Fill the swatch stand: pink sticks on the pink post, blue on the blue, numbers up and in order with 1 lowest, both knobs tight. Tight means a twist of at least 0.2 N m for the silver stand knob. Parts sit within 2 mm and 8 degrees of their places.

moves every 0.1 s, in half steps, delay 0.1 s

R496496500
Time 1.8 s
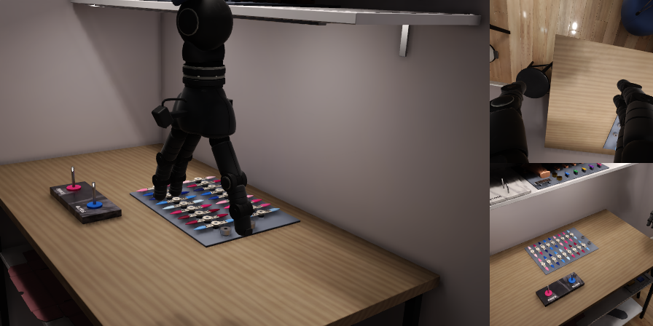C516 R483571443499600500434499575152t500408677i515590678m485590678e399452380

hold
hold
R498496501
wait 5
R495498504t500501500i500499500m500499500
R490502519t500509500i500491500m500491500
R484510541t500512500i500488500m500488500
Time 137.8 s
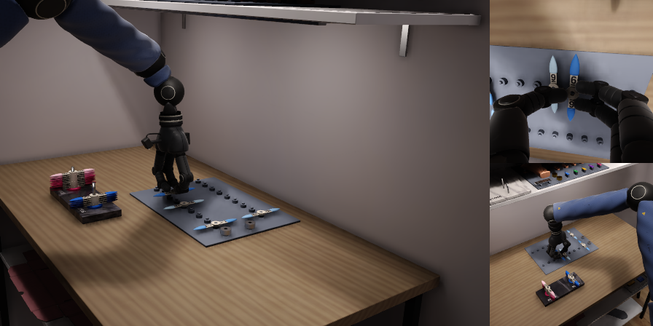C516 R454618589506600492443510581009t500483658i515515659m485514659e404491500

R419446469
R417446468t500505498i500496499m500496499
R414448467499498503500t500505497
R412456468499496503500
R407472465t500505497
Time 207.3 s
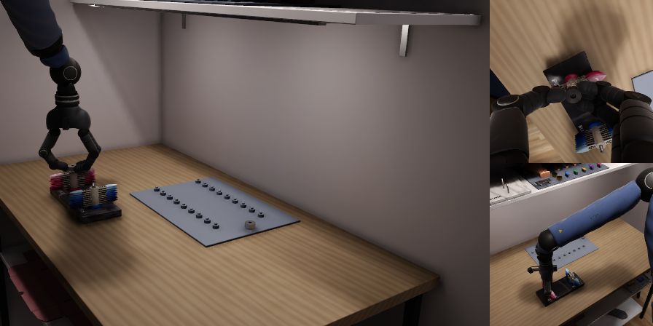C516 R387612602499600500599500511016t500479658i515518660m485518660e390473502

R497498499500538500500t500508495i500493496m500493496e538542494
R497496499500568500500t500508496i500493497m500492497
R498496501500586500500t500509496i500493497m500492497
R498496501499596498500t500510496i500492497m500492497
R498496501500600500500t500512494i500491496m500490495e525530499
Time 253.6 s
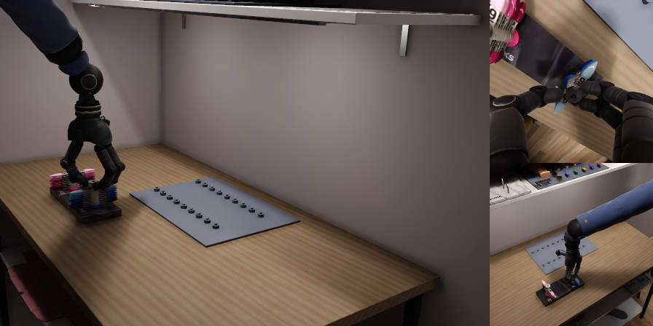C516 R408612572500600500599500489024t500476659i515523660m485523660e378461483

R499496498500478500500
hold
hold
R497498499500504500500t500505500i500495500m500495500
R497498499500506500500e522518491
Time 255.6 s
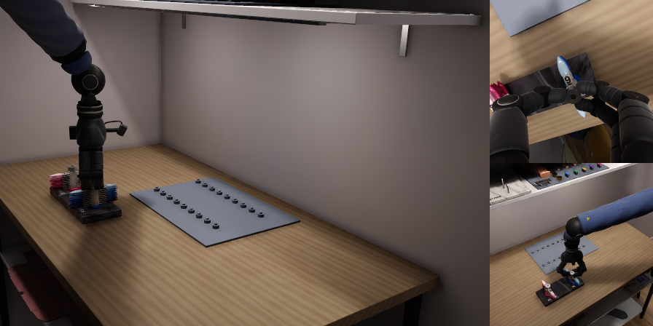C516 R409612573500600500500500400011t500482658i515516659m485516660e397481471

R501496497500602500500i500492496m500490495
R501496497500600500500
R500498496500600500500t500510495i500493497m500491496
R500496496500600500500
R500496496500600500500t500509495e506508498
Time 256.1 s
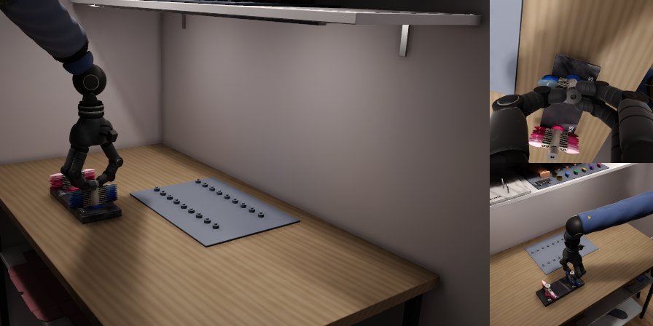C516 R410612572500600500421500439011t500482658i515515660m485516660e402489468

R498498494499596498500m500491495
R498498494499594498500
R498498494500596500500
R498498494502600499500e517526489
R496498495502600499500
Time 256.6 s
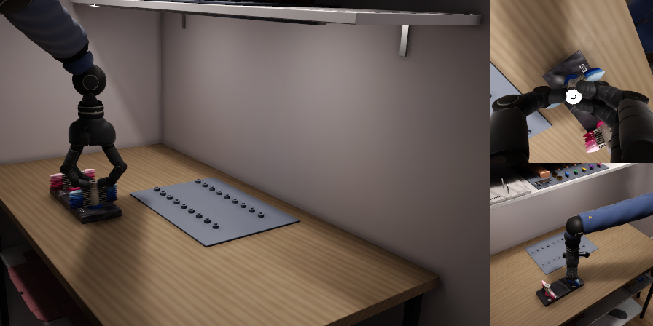C516 R410612572500600500402500522011t500482658i515516660m485517660e404492467

R496496495500600500500
R496498495500594500500
R496498495500586500500e500500500
R494496496500582500500e488482503
R494496496500582500500
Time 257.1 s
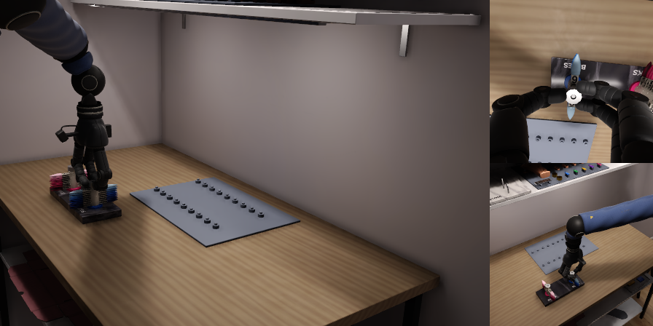C516 R409612571500600500458500591012t500482658i515516660m485517660e405493466

R495498498500582500500
R495498498500582500500
R495496498500582500500t500508496i500494497m500491496e512518497
R496496500500578500500t500509496i500493497e502502499
R497496499502550499500t500508496e494492502
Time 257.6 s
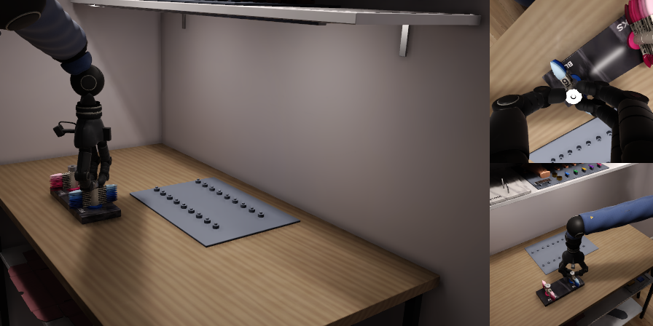C516 R409612571500600500523500597012t500482658i515516660m485517660e406495465

Rt500506497i500495498m500493497
Rt500508496m500492496
R497498499i500494497m500491495
R497498499500504500500t500510495i500493497m500490495
R497496499500520500500
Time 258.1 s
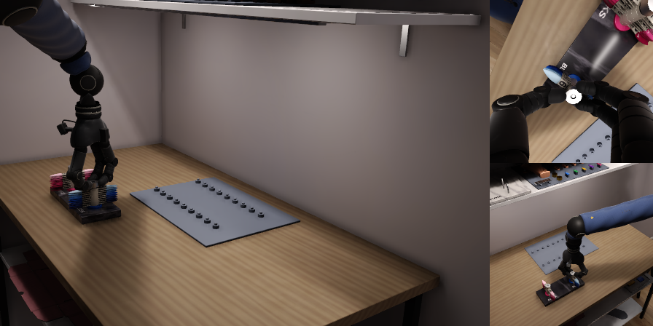C516 R408612571500600500537500593012t500482658i515516660m485517660e406494465

R497496499500536500500
R497498499500528500500
R497496499500512500500
hold
hold
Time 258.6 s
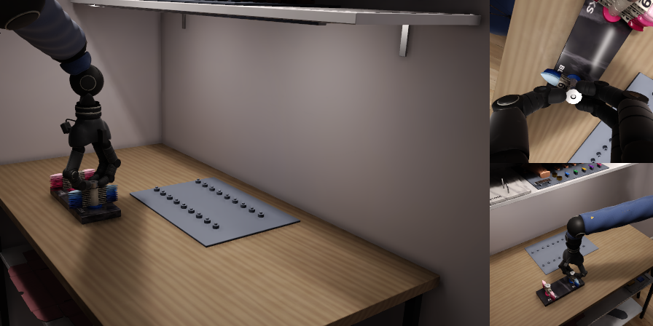C516 R408612571500600500552500585012t500482658i515515660m485517660e406495465

R498498501500520500500
R496498501500536500500
R498496501500530500500
R497498499
hold
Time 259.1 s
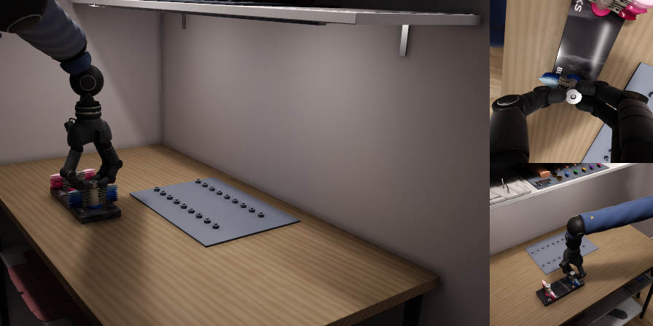C516 R408612571499600500566500575012t500482658i515515660m485517660e407497465

hold
R498498501499522498500
R498498501499538498500
R498498501500530500500
hold
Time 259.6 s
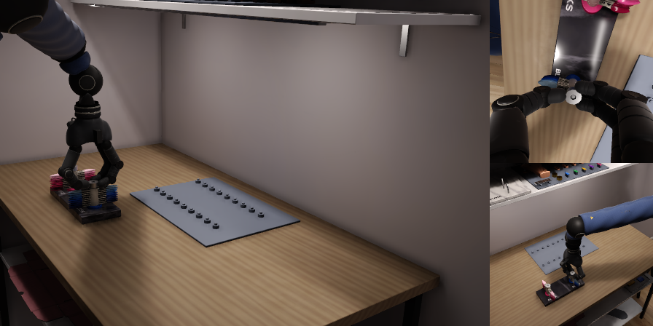C516 R408612571500600500577500563012t500481658i515513659m485519660e408497465

R499496498500504500500
Ri500497498m500487494
Rt500508496i500498499m500490496
R499496498500498500500t500503499i500499500m500496499
R499496498500496500500t500499500i500501500m500501500
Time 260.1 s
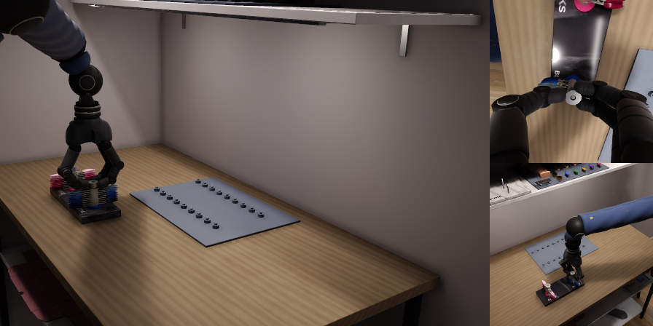C516 R408612572500600500578500562012t500481658i515513659m485519660e407497466

Rt500498500i500502500m500502500
Rt500497500i500504500m500503500
Rt500496500i500505500m500504500
R499494496t500488500i500514499m500512499
R499480496t500484504i500525506m500518507
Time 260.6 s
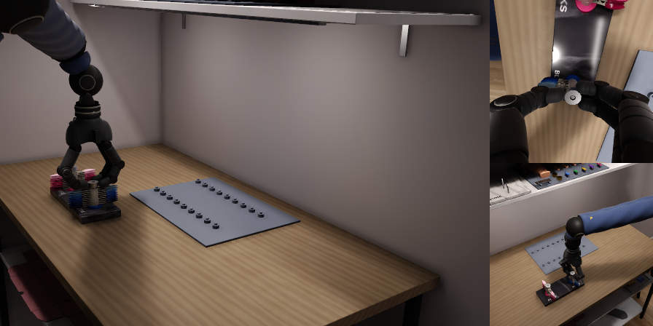C516 R408612571500600500577500564025t500475659i515520660m485525661e407497466

R497462499t500483512i500531516m500522517e477466496
R492446497500496500500t500484516i500517515e458440497
R484438491500492500500i500505509m500507509e460446490
R471440481500482500500i500500504e471466475
R460446470500474500500t500498502e475478465
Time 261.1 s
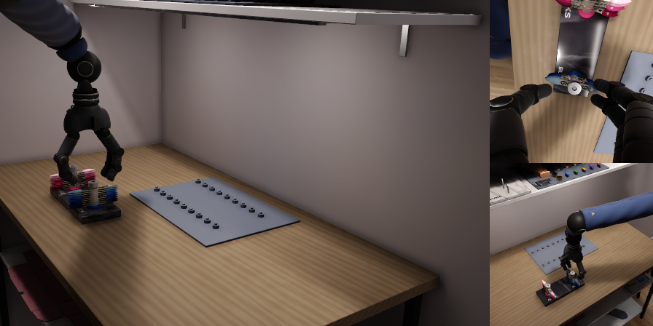C516 R405600569500600500573500569070t500453676i515545676m485546677e399486462

R452450465500468500500t500500499e475482458
R448456465500468500500t500500499e476484460
R454464471498474501500
R466474479499482503500
R482486488499490503500
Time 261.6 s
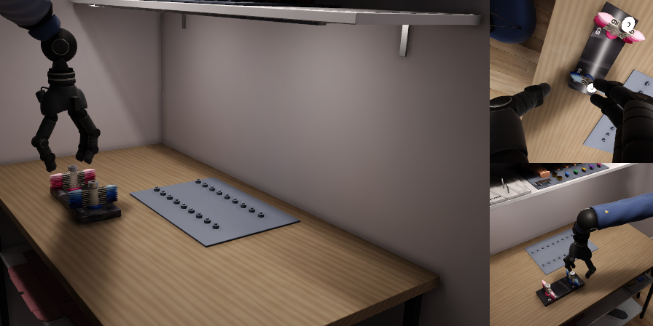C516 R394590562500600500554500584071t500452675i515547677m485546677e392481453

R493494494
hold
hold
hold
hold
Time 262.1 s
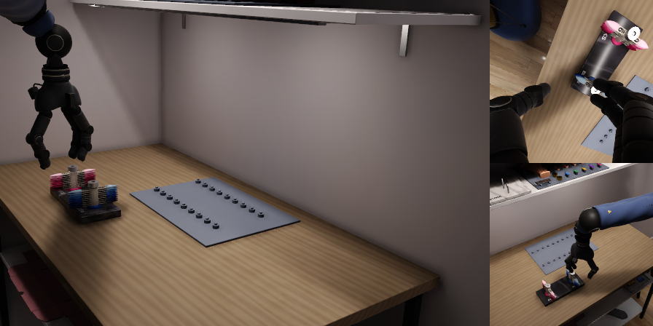C516 R394590561500600500553500585071t500452675i515547677m485546677e392481453

hold
hold
hold
hold
hold
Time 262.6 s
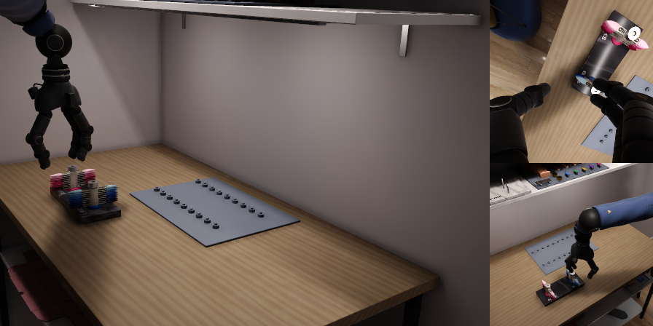C516 R394590561500600500553500585071t500452675i515547677m485546677e392481453

hold
hold
hold
hold
hold
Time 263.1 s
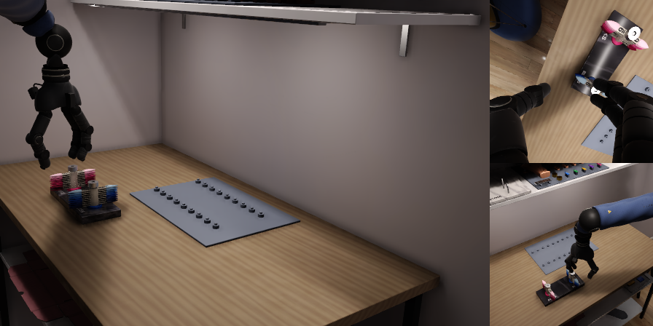C516 R394590561500600500553500585071t500452675i515547677m485546677e392481453

done
